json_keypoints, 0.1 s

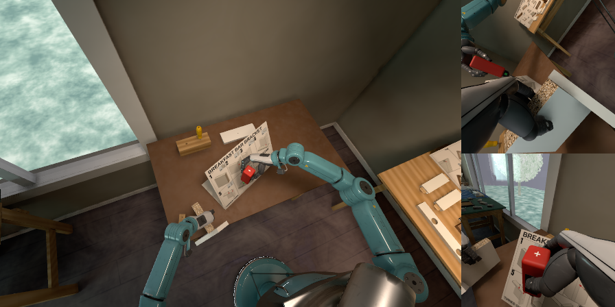R 595 54 1054, -29 48 -83, 86 51 -1, 35, tips 12 22 124, 19 72 126, 3 73 126. L 495 286 929, 26 2 -97, -18 98 -2, 25, tips 18 -26 124, 22 -66 125, 3 -65 125. Base. Camera 321 295 1910, 41 -21 -89, -32 -94 7
{"right": {"points": [630.5, -3.3, 1153.4, 571.6, 40.3, 1054.4, 619.0, 68.7, 1054.1], "thumb": [11.5, 22.3, 123.7], "index": [18.6, 71.9, 125.5], "middle": [3.3, 73.1, 126.0]}, "left": {"points": [463.7, 283.4, 1044.5, 490.6, 308.3, 928.1, 498.7, 264.0, 929.2], "thumb": [18.4, -25.7, 124.0], "index": [22.3, -66.3, 125.2], "middle": [3.3, -65.2, 124.7]}, "base": [0.0, 0.0, 0.000]}

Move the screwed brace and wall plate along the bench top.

{"right": {"points": [630.1, -3.5, 1155.0, 577.7, 43.9, 1055.9, 612.3, 64.5, 1055.7], "thumb": [17.0, 64.2, 105.9], "index": [20.0, 42.2, 115.1], "middle": [5.0, 55.8, 120.1]}, "left": {"points": [459.4, 294.6, 1043.3, 494.0, 308.0, 928.3, 496.9, 279.3, 929.4], "thumb": [22.4, -67.6, 104.1], "index": [19.8, -38.0, 112.1], "middle": [4.3, -52.0, 119.2]}}
